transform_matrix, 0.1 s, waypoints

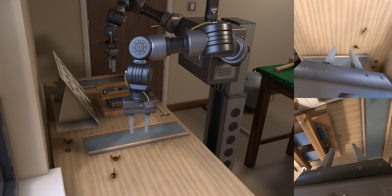R 517 -220 151, 0 0 -100, 6 -100 0, 56. L 560 460 152, 0 0 -100, 98 -19 0, 40. Base. Camera 804 1264 661, -29 -86 -42, -95 31 2
right matrix: 0.998 0.055 0.002 0.517 0.055 -0.998 0.002 -0.220 0.002 -0.002 -1.000 0.151; gripper: 0.056
left matrix: 0.186 0.983 0.003 0.560 0.983 -0.186 -0.004 0.460 -0.004 0.004 -1.000 0.152; gripper: 0.040
base: 0.000 0.000 0.000

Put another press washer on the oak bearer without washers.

right matrix: 0.998 0.064 0.000 0.519 0.064 -0.998 0.003 -0.221 0.000 -0.003 -1.000 0.150
left matrix: 0.186 0.982 0.001 0.562 0.982 -0.186 -0.003 0.458 -0.003 0.002 -1.000 0.151
base: 0.013 0.000 -0.060
